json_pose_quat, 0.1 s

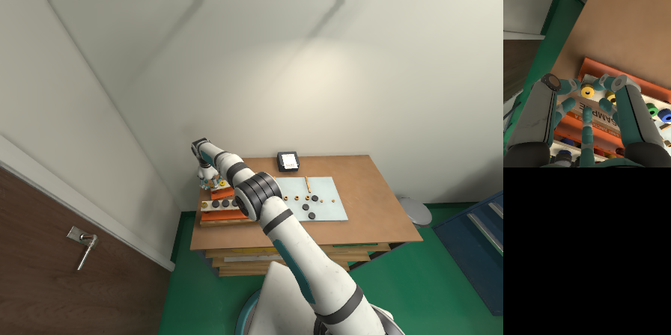R 444 627 963, 0 1 -100, 10 -99 -1, 43, tips 0 -30 147, 28 -10 146, 16 24 146, -17 24 147, -28 -9 147. Base. Camera 13 221 1738, 60 25 -76, 39 -92 0
{"arm": {"position": [0.444, 0.627, 0.963], "rotation": [0.003, -0.999, -0.051, 0.001], "gripper": 0.043, "thumb": [0.000, -0.030, 0.147], "index": [0.028, -0.010, 0.146], "middle": [0.016, 0.024, 0.146], "ring": [-0.017, 0.024, 0.147], "little": [-0.028, -0.009, 0.147]}, "base": [0.000, 0.000, 0.000]}

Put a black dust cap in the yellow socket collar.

{"arm": {"position": [0.445, 0.627, 0.966], "gripper": 0.045, "thumb": [0.000, -0.031, 0.147], "index": [0.029, -0.010, 0.146], "middle": [0.018, 0.025, 0.146], "ring": [-0.018, 0.025, 0.147], "little": [-0.029, -0.009, 0.147]}}
